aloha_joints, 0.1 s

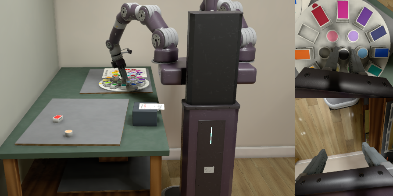R joints -24 40 14 104 0 21 24, 412 -35 77, 0 0 -100, 0 100 0, 94. L joints 35 48 28 67 25 45 55, 472 399 59, 11 -29 -95, -94 -34 -1, 30. Torso joints 733. Base. Camera -1643 347 637, 95 -4 -32, -4 -100 0
[0.616, 0.841, 0.481, 1.167, 0.435, 0.781, 0.965, 0.32, -0.410, 0.705, 0.245, 1.823, -0.001, 0.369, 0.411, 1.00, 0.733, 0.000, 0.000, 0.000]

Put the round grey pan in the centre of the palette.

[0.617, 0.845, 0.481, 1.165, 0.435, 0.780, 0.963, 0.27, -0.410, 0.705, 0.245, 1.823, -0.001, 0.369, 0.411, 1.00, 0.733, 0.000, 0.000, 0.000]
